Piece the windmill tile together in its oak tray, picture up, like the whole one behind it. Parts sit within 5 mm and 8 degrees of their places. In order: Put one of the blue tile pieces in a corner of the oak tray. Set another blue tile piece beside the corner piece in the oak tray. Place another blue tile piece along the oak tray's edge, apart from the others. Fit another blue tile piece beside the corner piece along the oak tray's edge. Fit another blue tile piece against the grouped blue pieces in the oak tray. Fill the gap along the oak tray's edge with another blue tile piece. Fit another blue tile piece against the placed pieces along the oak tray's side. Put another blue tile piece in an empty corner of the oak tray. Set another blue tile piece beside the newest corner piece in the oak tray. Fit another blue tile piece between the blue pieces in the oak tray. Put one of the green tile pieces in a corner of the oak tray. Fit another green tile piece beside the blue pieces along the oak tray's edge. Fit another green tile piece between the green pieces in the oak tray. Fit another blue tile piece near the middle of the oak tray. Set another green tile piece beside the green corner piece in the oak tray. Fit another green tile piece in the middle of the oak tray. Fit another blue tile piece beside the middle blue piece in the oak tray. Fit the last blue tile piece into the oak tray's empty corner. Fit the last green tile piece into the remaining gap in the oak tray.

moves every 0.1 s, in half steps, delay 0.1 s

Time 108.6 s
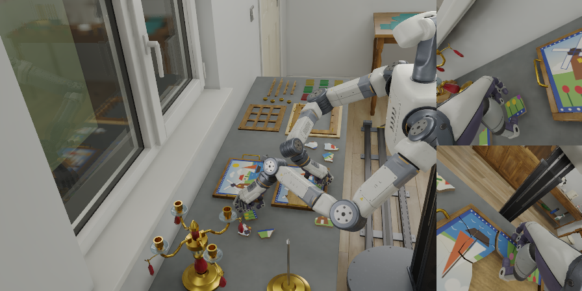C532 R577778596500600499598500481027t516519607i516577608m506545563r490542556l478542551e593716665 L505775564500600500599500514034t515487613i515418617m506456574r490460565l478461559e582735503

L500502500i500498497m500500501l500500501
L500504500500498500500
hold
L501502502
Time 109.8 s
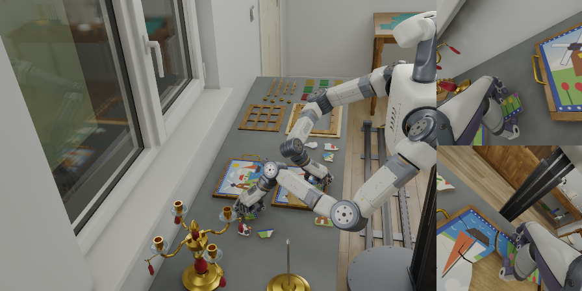C532 R577778596500600499598500481027t516519607i516577608m506545563r490542556l478542551e593716665 L505780564500600500599500515036t515488612i515418613m506456574r490460566l478461560e583737503

hold
hold
Rt499511496r500501499 L499500498
hold
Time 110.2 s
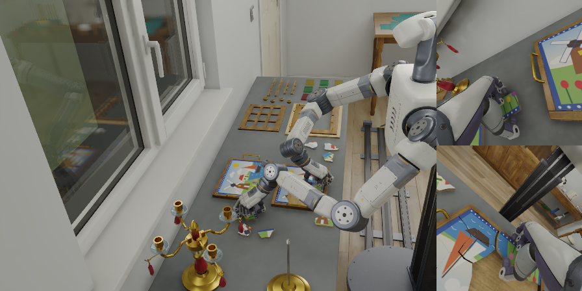C532 R577778596500600499598500481027t516519607i516577608m506545563r490542556l478542551e593716665 L505781564500600500599500515036t515488612i515418613m506456574r490460566l478461560e583737504

hold
R501500502 L500502500t501495495i501505495
R501500502503502500500 L500506500
R501504502 Li501504496
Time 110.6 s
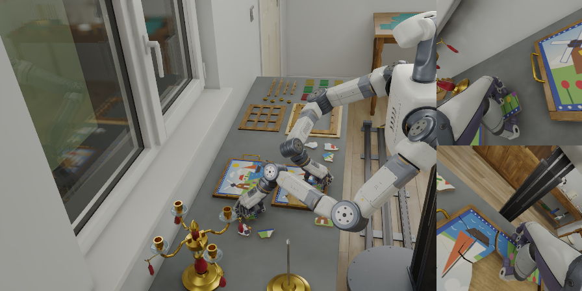C532 R577778596500600499598500481027t516519607i516577608m506545563r490543556l478542551e593716665 L505782564500600500599500515034t516487611i516419612m506456574r490460566l478461560e583737504

R500506500500500500500 Lt500496498i500503499
R500508500 Lt500495499i500506500
R500506500
R501506502 Lt500498499i500502499
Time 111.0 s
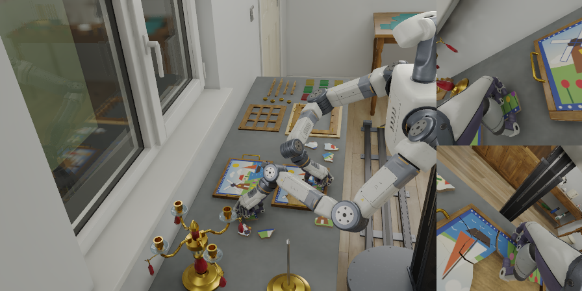C532 R578779597500600500598500481027t516519607i516577608m506545563r490543556l478542551e593716665 L505782564500600500599500515027t516482607i516424608m506456574r490460566l478461560e584737504

R503506503 Lt500494498i501507497m500500498r500500498l501500498
R504504505 Lt501489497i502511495m500500497r500500497
R504502505 Lt501488497i502512495m500500497l501500497
Li502513495m500500497r500500497
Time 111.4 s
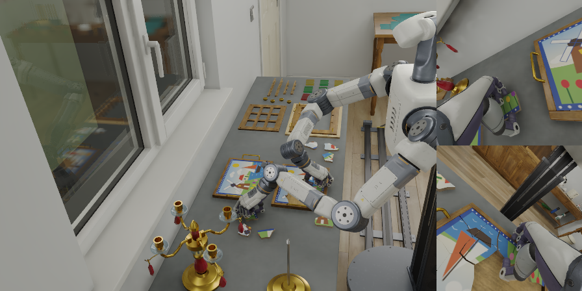C532 R578780597500600500598500481027t516519607i516577608m506545563r490543556l478542551e593717665 L505782564500600500599500515027t516482607i516424608m506456573r490460565l479461558e584737504

Lm500500497r500500497l501500497
Lm500500497r500500497
hold
Lm500500497r500500497l500500498
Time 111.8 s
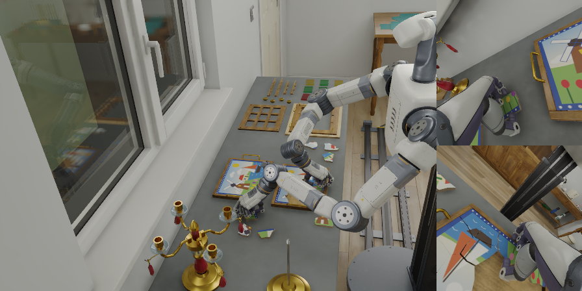C532 R578780597500600500598500481027t516519607i516577608m506545563r490543556l478542551e593717665 L505782564500600500599500515027t517482607i516424608m506456568r490460561l480461555e584737504

L498500501
hold
Lt500488496m500500497r499499498l500499498
L500500500
R500500500
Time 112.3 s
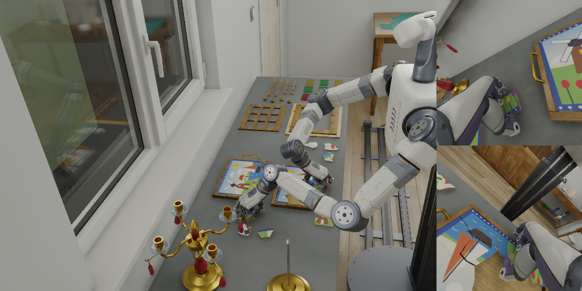C532 R578780597500600500598500481027t516519607i516577608m506545563r490543556l478542551e593717665 L505782564500600500599500515027t517482607i516424608m506456565r490460558l479460553e584737504

Lm500499499r500499499l500499499
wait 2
Rt500507498i501492498 Lt499488496r500498499
R501500502t500501500i500498500
Rt500498500i500502500
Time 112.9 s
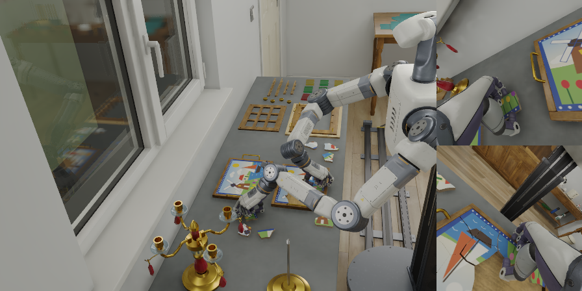C532 R578780597500600500598500481027t516519607i516577608m506545563r490543556l478542551e593717665 L505782564500600500599500515027t517482607i516424608m506455563r490458556l478459551e584737504

Rt499496503i499504503
Rt498493506i499505505m500499502r500499501l500499501
Rt499494505i499506506m500499505r500499502
Ri499509507m500498507r500499505l501498505
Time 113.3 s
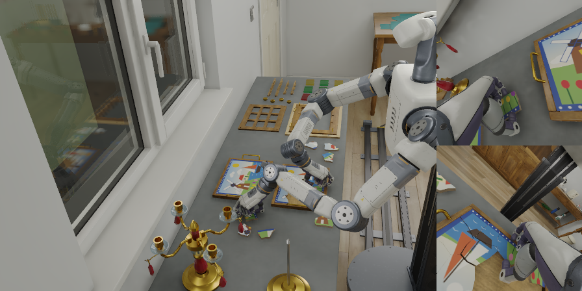C532 R578779598500600500598500481032t515514610i516577610m506545563r490543556l478541551e593716666 L505782564500600500599500515027t516482607i516424608m506455563r490457556l478459551e584737504

Rt501499501i499511506m500499507r500499504l501499504
Ri498512505m500500506r500499507
R503506500i498513504l500500502
R503498500i498514504r500499504 L500498500
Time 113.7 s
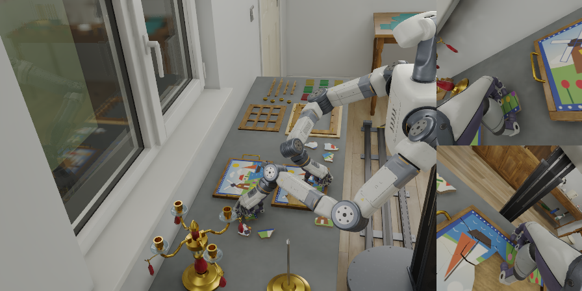C532 R578778598501600500598499481035t515511613i516577614m506543572r490541561l479540555e593716666 L505782564500600500599500515027t516481607i516424608m506455563r490457556l478459551e584737504

R504486499i498515503m500500501r500500502l500500502 L500494500
R508476509i498512501 L500486500
R514472533501502502500i500499498l500500502 L500474500
R525476562i501492497 L510466502500502500500
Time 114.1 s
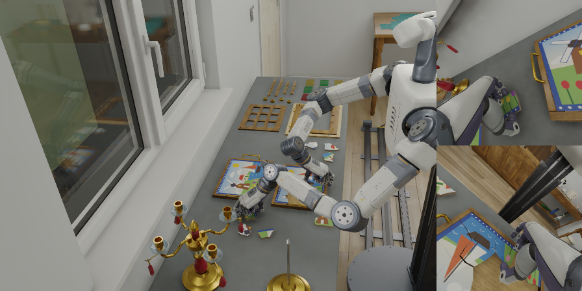C532 R579775598500600500598500481042t515511613i514592617m506543574r490540566l478540557e593715667 L505781564500600500599500515027t516481607i516424608m506455563r490457556l478459551e583737504

R536480594500504500500 L532462510500506500500
R546484615500506500500i501495499l501500501 L561462520500512500500
R551492624500508500500e586466601 L592468530500518500500
R551498624500506500500e591464591 L613478534500522500500
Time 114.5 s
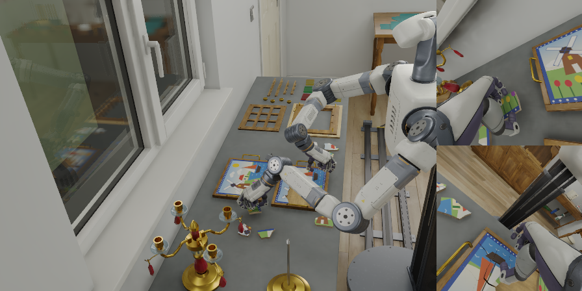C532 R585771616500600500598500478038t515511613i515584614m506543574r490540566l478539559e604711683 L511773566500600500599500511027t516481607i516424608m506455563r490457556l478459551e584737501

R548500621500506500500e595462580 L620490536500524500500
R547504617502506499500e593462569 L623498536499524498500
R541514603502506499500 L623500536499524498500e530520489
R532524580 L621502537499524498500e529520494
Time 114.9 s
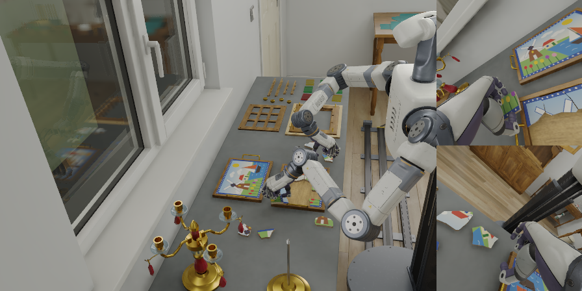C532 R596771642499600500596501474037t515511613i515583615m506543574r490540566l479539559e624703701 L536770574499600500600501494027t516481607i516424608m506455563r490457556l478459551e591742496

R520530556500502500500 L621502537499524498500e530520501
R512530534 L615504535500522500500e529522507
R506526516 L598510531502518499500e526520507
R503520503 L580518525500516497500
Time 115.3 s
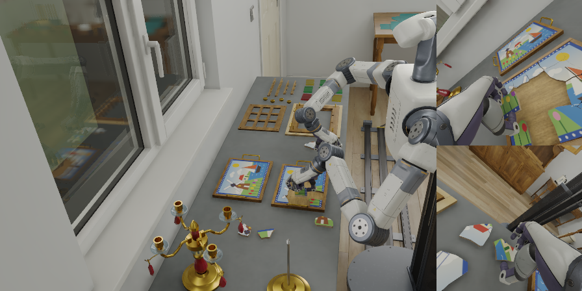C532 R601776655499600500596501472037t515511613i515583615m506543574r490540566l479539559e633700706 L560770581499600500597501478027t516481607i516424608m506455563r490457556l478459551e597746496

R499512498 L557518518499512498500
L535518510500508500500
L515518506
L504518502
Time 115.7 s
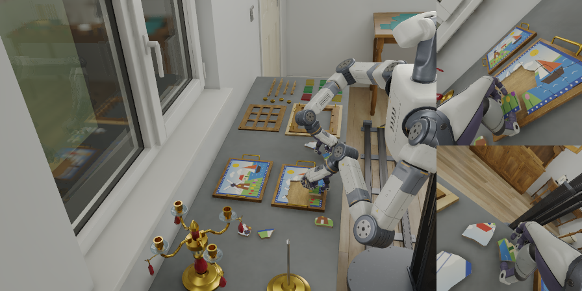C532 R601779655500600500596500472037t515511613i515583615m506543574r490540566l479539559e633701705 L573774585499600500595501469027t516481607i516424608m506455563r490457556l478459551e602749497

L499512498
hold
hold
L500500500
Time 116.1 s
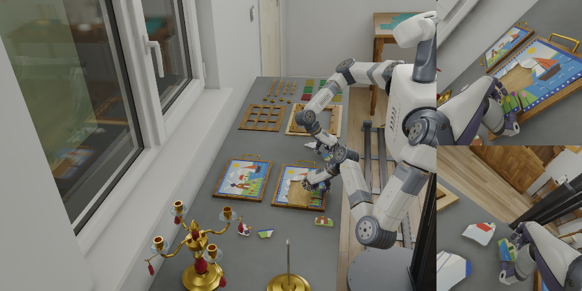C532 R601779655500600500596501472037t515511613i515583615m506543574r490540566l479539559e633701705 L574777585499600500595501469027t516481607i516424608m506455563r490457556l478459551e603750496

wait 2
R500500500500502500500 L500504500502500499500
R502502499499504498500 L501506502502498499500
R502506499 L501504502502498499500
R500512500
R500512500
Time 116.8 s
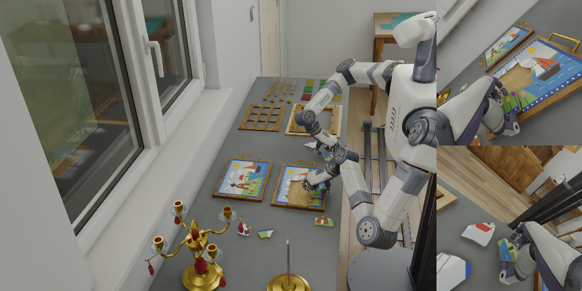C532 R601780655500600500595500470037t515511613i515583615m506543574r490540566l479539559e633701705 L574777585500600501595500469027t516481607i516424608m506455563r490457556l478459551e604750496

R500508500
hold
hold
hold
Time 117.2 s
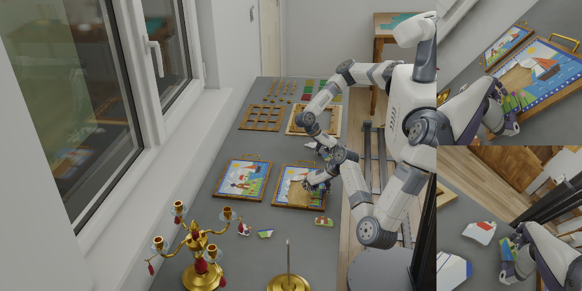C532 R601781655500600500595500470037t515511613i515583615m506543574r490540566l479539559e633702705 L574777586500600501595500469027t516481607i516424608m506455563r490457556l478459551e604750496

R499504498t501505494i501495493 L499502498
R497506500 L499504498
Rt501504495i501496495 L499506498
Rt500503498i500496499 L500506500
Rt500504499i500496500 L500506500
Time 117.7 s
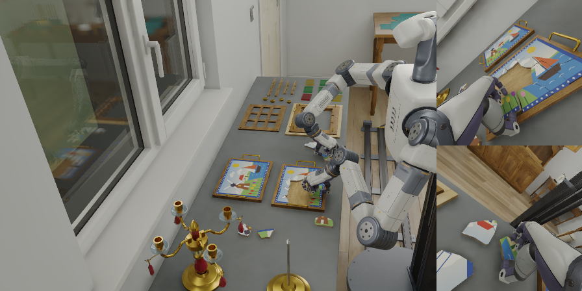C532 R601782655500600500595500470030t516516608i516578608m506543574r490540566l479539559e633703705 L574778585500600501595500470027t516481607i516424608m506455563r490457556l478459551e604750496

Rt500505499i500495500 L501506502
Rt500503499i500497499 L503506500500502500500
Rt501505499i501496499m500500498r500500498l500500499 L506506498
R500502500m500500497r500500497l500500498 L505504496500502500500
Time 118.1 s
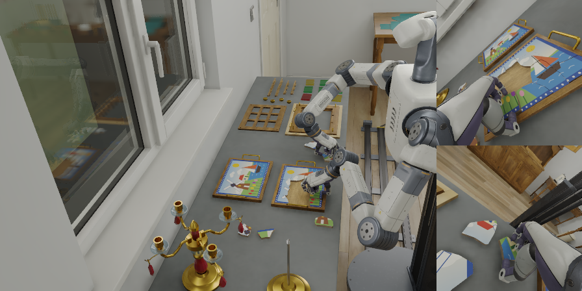C532 R601782655500600500595500470028t516517607i516576608m506543574r490540566l479539559e633702705 L574779585500600501595500469027t516481607i516424608m506455563r490457556l478459551e604750496

Rt500504499l500500497 L506500498500502500500
Rm500500498r500500498 L504500499
hold
hold
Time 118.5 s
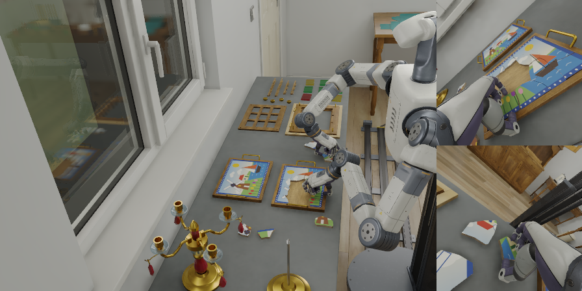C532 R601782655500600500595500470028t516517607i516576608m506544571r490540563l479540557e633703705 L575780585500600501595500468027t516481607i516424608m506455563r490457556l478459551e605750495

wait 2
R500496500 Lt499494498i501507498
R500490500 Lt499500500i500501500
R500478500 L500494500t500502501i500498500
R499468498500502500500t500506498i501494498m500500498r500501499l500501499 L500488500t499505503i499495502
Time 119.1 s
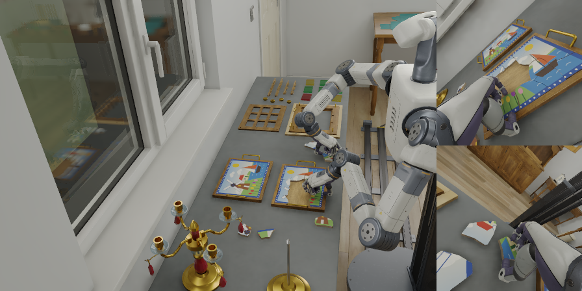C532 R601781655500600500595500470028t516517607i516576608m506544570r490540562l479540556e633702705 L575780585500600501595500468027t516482607i516424608m506455563r490457556l478459551e605750495

R493454488502518499500 L500478500t499508508i499493508m500501503r500501502l500501501
R484446471502538499500t500507498i501492497m500500498r499501498l500501498 L496468498t499508508m500500506r500503503l501503503
R472462453500560500500t500506499i500494499m500500498r499501498 L479458484500502500500i500496506m500500506r500501505l500502505e475482489
R463486440500578500500t500505499i500495499r500501498l500500498 L455456464m500500506r500501503
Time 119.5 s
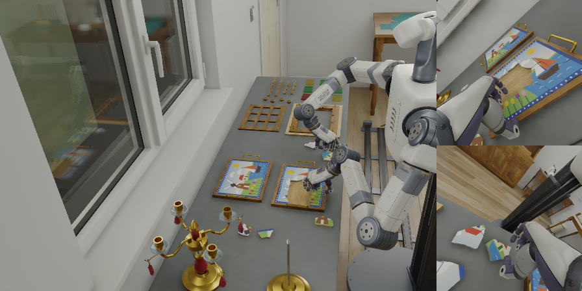C532 R598771651500600500588500453018t516523605i517569606m506544568r490541561l478541555e634699706 L575775584500600501595500468039t515490615i515417616m506456567r490459558l479461553e604750495

R465500446500572500500t500499501i500497502m500500507r500499506l501498505 L446472456500504500500m500501505r500500502l500500502
R481502471500538500500t501501501i500497502m500500507 L467490473m500501504r500500504l501500502
R496502493t501501501i500497502
Rt501503501i501496501
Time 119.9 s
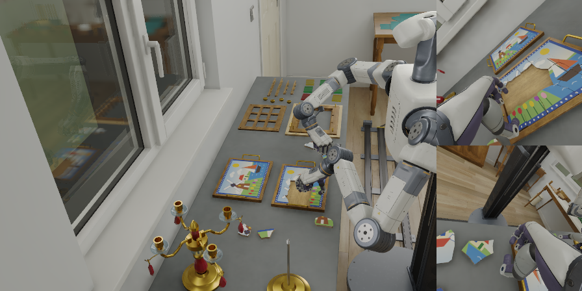C532 R593771642501600501564500423013t517526606i518565608m506543573r490540565l479539559e634700706 L567770578501600501594500466041t515491617i515415617m506457573r490459563l479461557e599745489

R501500502500500500500t501504500i501495500 Lm500500501r500500502l500500502
R500500500t500504500i500495500
Rt500504500i500495500 Lr500501501
Rt500503500i501495500 Lr500501501l500500501
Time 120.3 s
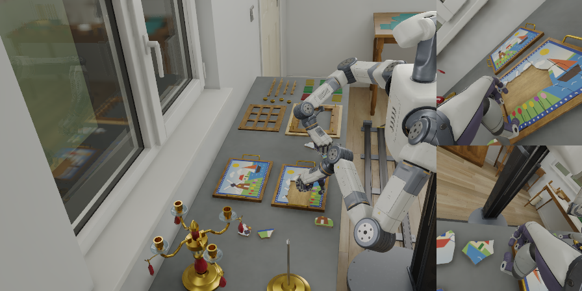C532 R593771642501600501564500423006t518530606i518559608m506544574r490541566l479539559e635700706 L567770578500600501594500466041t515491616i515415617m506457574r490459565l479461559e599745489

Rt500503500i501495500
Rt500503500i501495500 L500500500
Rt500504500i500496500
Rt500504500
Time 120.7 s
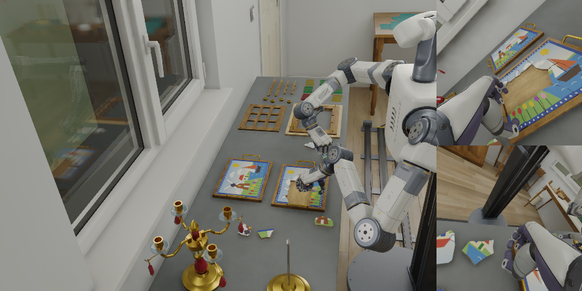C532 R593771642501600501564500423000t518534607i519553608m506544574r490541566l479539559e635700706 L567770578500600501594500466041t515491616i515415617m506457574r490460566l478461560e599745489

R501500504500494500500t500494500i498513500 L493500495
R507500515500478500500t498482501i497521500 L475500479500502500500
R513500531500460500500t497477508i496528508 L448500460
R521500547500436500500t497483508i498520508 L421500436500504500500
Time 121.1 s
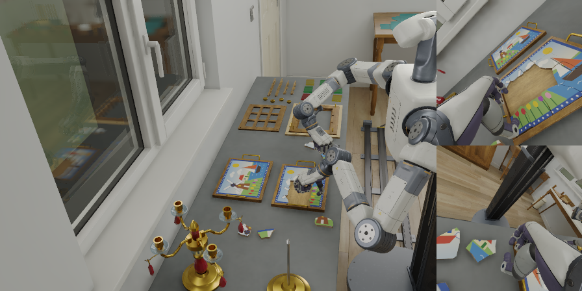C532 R594771644501600501571500430016t517525608i517568609m507544574r490541566l479539559e634700706 L563770575500600501594500465041t515491616i515415617m506457574r490460566l478461560e599744487

R526502559499420498500t498489506i499512506 L400498419500506500500
R528504562499414498500t498494503 L393498414500506500500
R528506565500412500500 L393502414498506501500
R528508565500412500500t500499501e505486506 L393508414e491450451
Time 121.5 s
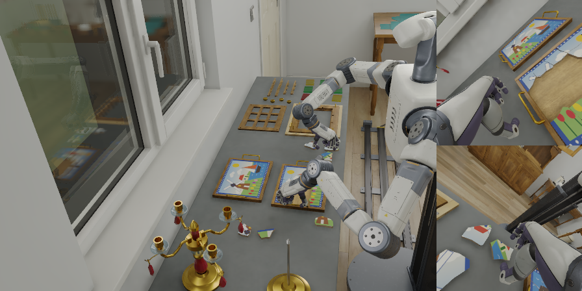C532 R599771657500600500598500479039t514510616i515584617m506544574r490541566l479539559e633700706 L543770559501600501592500462041t515491616i515415618m506457574r490460566l478461560e597735474

R528510562500414500500t502500500 L397514416500504500500
R525512555500424500500 L409516427500504500500
R521514545500440500500 L427518443501504502500
R515516531503458500500 L448520460500502503500
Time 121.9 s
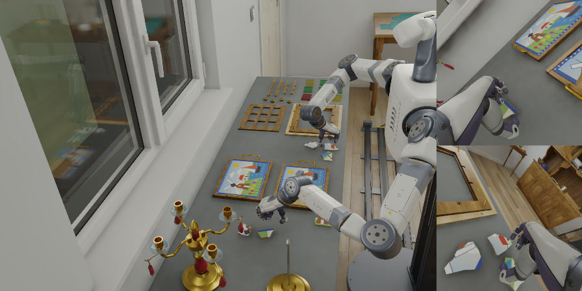C532 R605773669500600499593500536039t515510616i515584617m506544574r490541566l479539559e636697707 L523773542501600500591499459041t515491616i515415618m506457574r490460566l478461560e595726466

R509518521503472500500 L468522474
R502520509 L485522489
R500520503 L497520497
R500514500500500500500 L501514502
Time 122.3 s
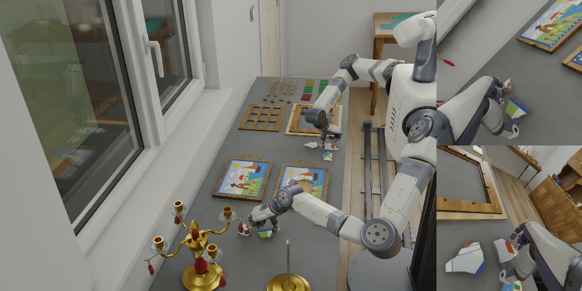C532 R606777673500600500586500551039t515510616i515584617m506544574r490541566l479539559e638697708 L517777538500600500591500458041t515491616i515415618m506457574r490460566l478461560e594725466

L501506502
L500500500500502500500
hold
L500500500500500500500
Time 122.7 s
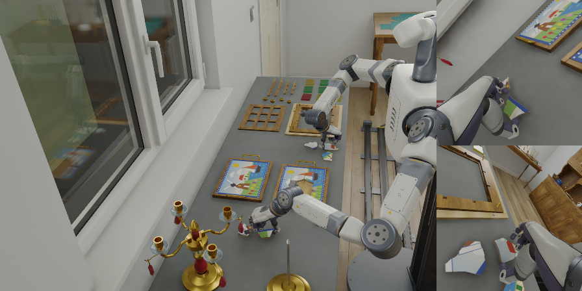C532 R606779673500600500586500551039t515510616i515584617m506544574r490541566l479539559e638698708 L517778538500600500590500457041t515491616i515415618m506457574r490460566l478461560e595726466

hold
hold
R502500499
L497500500
R500504497498500501500 L497504500
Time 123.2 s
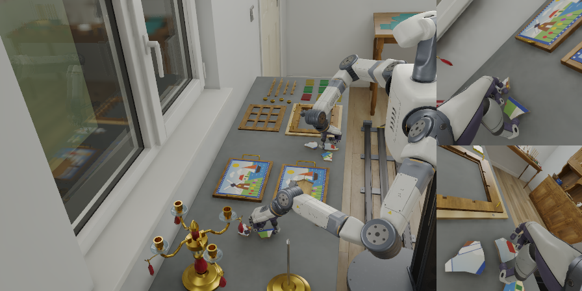C532 R606778672500600500586500551039t515510616i515584617m506544574r490541566l479539559e638698708 L517778538500600500591500458041t515491616i515415618m506457574r490460566l478461560e595726466

R500510497 L499510498
R500512500 L502514499
R500510500 L500510500
hold
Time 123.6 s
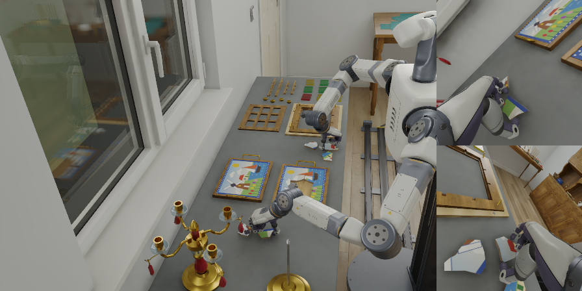C532 R606780672500600500586501551039t515510616i515584617m506544574r490541566l479539559e638698708 L517780538500600500591500458041t515491616i515415618m506457574r490460566l478461560e595726466

hold
hold
R500506500t500504494i500496492 L500506500t500496495i500505493
R500510500t500505493 L500512500t500495493
R500508500t501504493i501496493 L500510500t501495493i501504493
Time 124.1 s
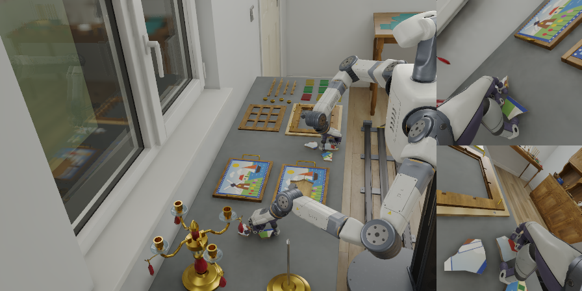C532 R606781672500600500586501551035t515512613i515581612m506544574r490541566l479539559e637699707 L516781538500600500591500458036t515489614i515419614m506457574r490460566l478461560e595727466

Rt501504495i501495497 Lt501496495i501504496
Ri501495499 Lt501496496i501504497
Rt501504499i500500499 Lt501495498i500504499
Rt499504500i500496499m500500499r500500499l500500499 Lt500499500i500501500
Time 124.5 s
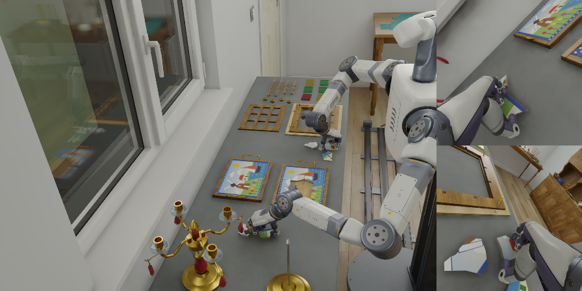C532 R606782672500600500586501551031t516515607i516579608m506544574r490541566l479539559e637699707 L516782538500600500591500458030t516484607i516422608m506457574r490460566l478461560e595727467

Rt500508499i501491498m500500497r500500497l500500498 Lt500495500i501506499m500500498r500500498l500499498
Rt500511498i502487497l501500497 Lt500490498i501510497m500500497r500500497l501500497
Rm500500497r500500497 Lt501488497i502512496m500500497l501499497
Rm500500497r500500497l501501497 Lm500500497r500500497l501499497
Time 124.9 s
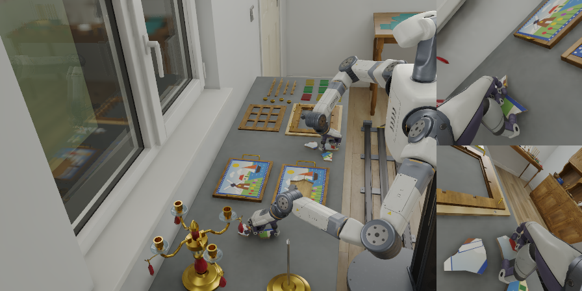C532 R606782672500600500586501551031t516516608i516578608m506544571r490540564l479539557e637699707 L516782538500600500591500458030t516484608i516422609m506457572r490460564l479461557e595727467

R501498502t500512497m500500497 Lm500500497r500500497
R501494502m500500497r500500497l500500498 Lm500500497r500500497l500500498
R500484500m500500497r500500497l500500498 Lm500500497r500500497l500500498
R500474500
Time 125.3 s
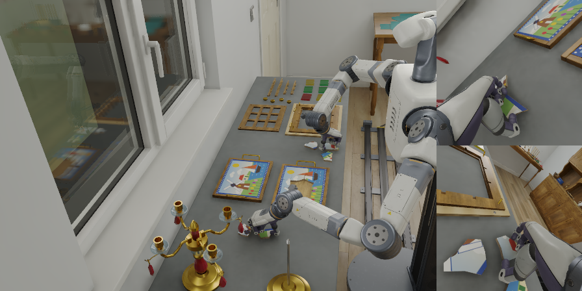C532 R607781672500600499586501551030t516516608i516578608m507544568r490540560l479539554e638699707 L516782538500600500591500458030t516484608i516422609m506457568r490460561l479460555e595727467

R491466489m500500497r500501497l500501498 Lm500500497r500499497l500499498
R476464468500502500500
R456466440e434500479 Lt500489497m500500497l500499498
R437470414500502500500m500501498r500501499l500501499e394490463 Lm500499498r499499499
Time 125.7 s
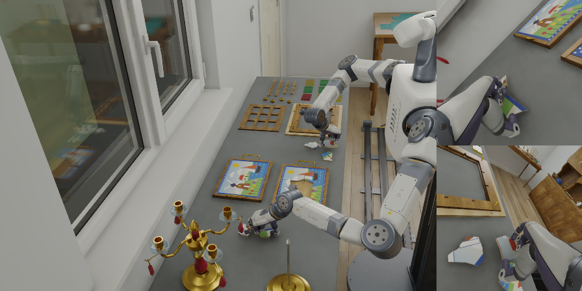C532 R603774668499600499587501550030t516516608i516579608m507544564r490541557l479540552e636698707 L517782538500600500591500458030t516484608i516422609m506457565r491459558l479459552e595727467

R426478401502502499500e369478445
R423488395502504499500e367476430
R422496396r499501499l500501499e384490422 Lm500499499r500499499
R424500399e406510417
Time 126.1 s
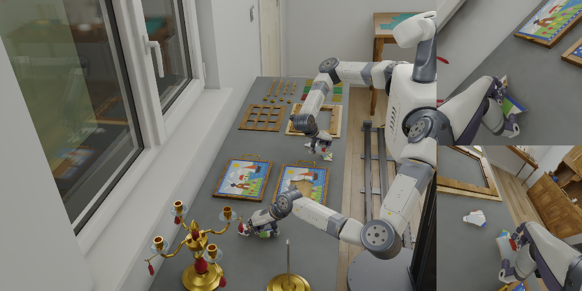C532 R588770647500600501587500548031t516516608i516579608m507545563r490542557l478541551e611695696 L516782538500600500591500458030t516484608i516422609m506456563r490458557l478459551e595727467

R425500396497502500500e409500409
R426500395497504500500e416498401
R423504395e426506395
R426512398500502500500e441518393
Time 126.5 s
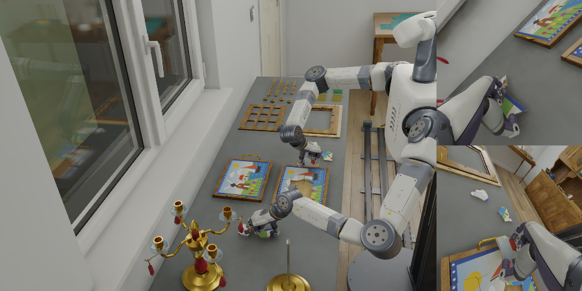C532 R572771625501600500588500547031t516516608i516579608m507545563r490543556l478542551e591695677 L516782538500600500591500458030t516484608i516422609m506455563r490458556l478459551e595727467

R431516404500502500500e452520395
R440518417498502501500e465518404
R453518437500502503500
R467518457
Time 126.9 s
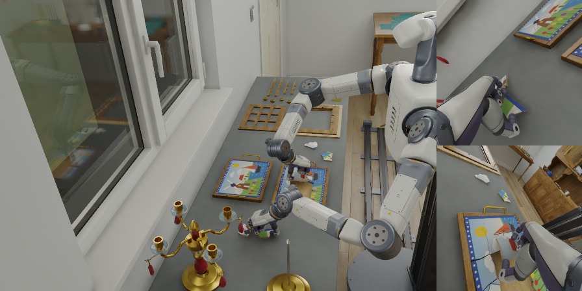C532 R558774606501600500589499545031t516516608i516579608m507545563r490543556l478542551e581699655 L516782538500600500591500458030t516484608i516422609m506455563r490458556l478459551e595727467

R481514477
R492508491498500501500
hold
R501502502
